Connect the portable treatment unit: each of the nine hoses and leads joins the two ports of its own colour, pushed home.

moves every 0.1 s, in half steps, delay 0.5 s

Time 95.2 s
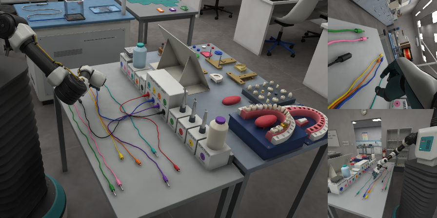C534 R436737643523582553425480563013t515527624i515567625m506543574r490540566l479539559e432670531

R478498480504462491500
R478496480504462491500
R480494479505460493500
R480494477506460494500
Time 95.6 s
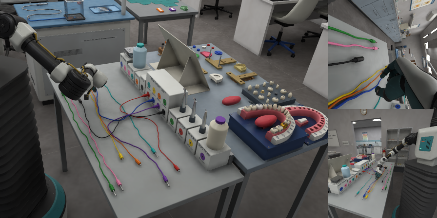C534 R430738639516579559409489541013t515527624i515567625m506543574r490540566l479539559e436666532

R483492477507462496500
R482492476507462496500
R487492475507464496500
R490494478506468499500
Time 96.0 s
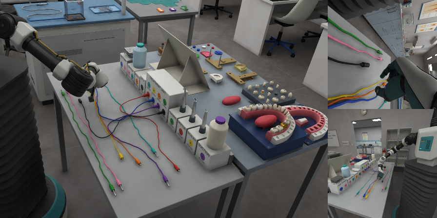C534 R425738634505577564401495514013t515527624i515567625m506543574r490540566l479539559e438662533

R493498483504474500500
R495500487503480501500
R496500493
hold
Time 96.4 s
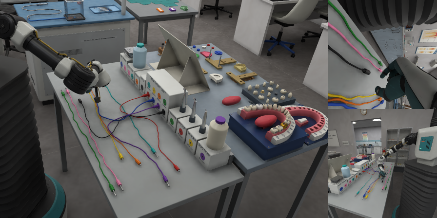C534 R421737629488573567401499483013t515527624i515567625m506543574r490540566l479539559e440660535

hold
R498498501
hold
hold
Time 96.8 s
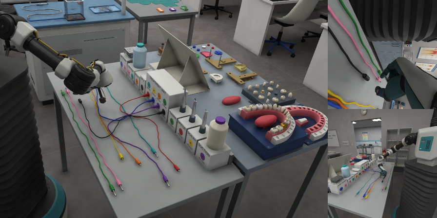C534 R419737625476571567406500466013t515527624i515567625m506543574r490540566l479539559e439662536

hold
R497500504
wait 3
R499510498
R498524496501500497500
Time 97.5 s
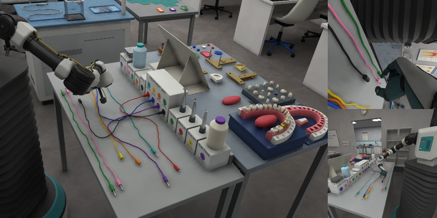C534 R419737625476571566406500466013t515527624i515567625m506543574r490540566l479539559e439662536

R495536496
R496538497
R497536499
R498528501
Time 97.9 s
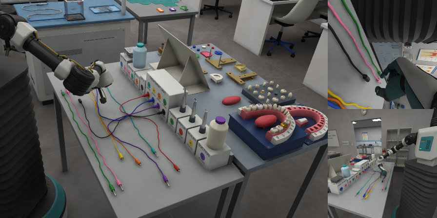C534 R419738625476571566406500466013t515527624i515567625m506543574r490540566l479539559e438664536

R498520501
R498514501
hold
hold
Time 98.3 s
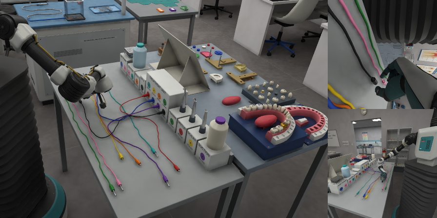C534 R419745624476570567406501466013t515527624i515567625m506543574r490540566l479539559e434671535

R500502500t501505500i501495500
hold
Rt501505500i501495500
Rt500505500i501493500
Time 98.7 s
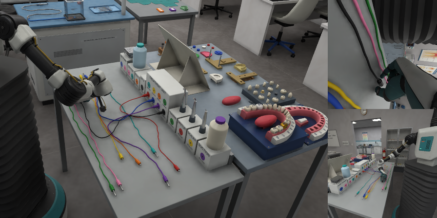C534 R419749624476570567406501466013t514527624i515566625m506543574r490540566l479539559e430676536

Rt500505500i501493500
Rt500505500i501491499
Rt500505500i501489499
R501504502499500498500t500505500
Rt501505498i502490497
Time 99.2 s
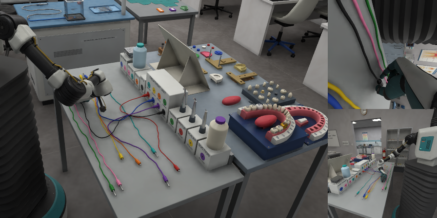C534 R419749624476570567406501466008t515531625i515565626m506543574r490540566l479539559e430676536

Rt502514495i504481493m500500498r500500498l500500499
Rt503522490i505473488m500500497r500500497l500500497
Rt503523490i506470487m500500497
Rm500500497r500500497l501501498
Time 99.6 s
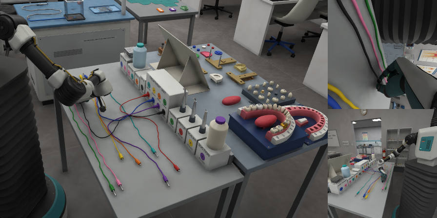C534 R419749624476570567406500466002t515536625i515562628m506543574r490540566l479539559e430676536

Rt502522491m500500497r500500497l501501498
Rm500500497l501501498
Rm500500497r500500497l500500498
hold
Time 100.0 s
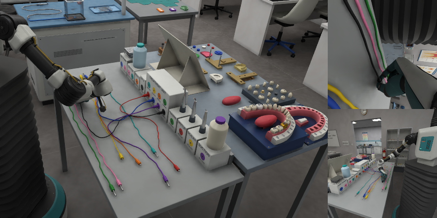C534 R418749624475570567406500465000t515539624i515561627m506543572r490540564l479540557e430677536

Rm500500497r500501497l500500498
R507494508498504496500
R513478516495510496500i506470487m500500497r500501498l500501498
R521466525494516494500t502519492i505474489r500501498
R530464534495524491500t501512496i503481493m500501498
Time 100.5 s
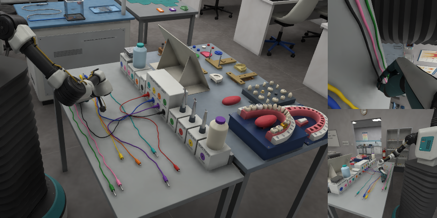C534 R418749624475570567406500465000t515539624i515561627m506544567r490540560l479540554e430677536

R537470539495532491500t501510497i503484495m500501498r500501499l500501499
R542476539496536493500r499502499
R545480537496536493500t501512496
R548484533497536495500t501513496
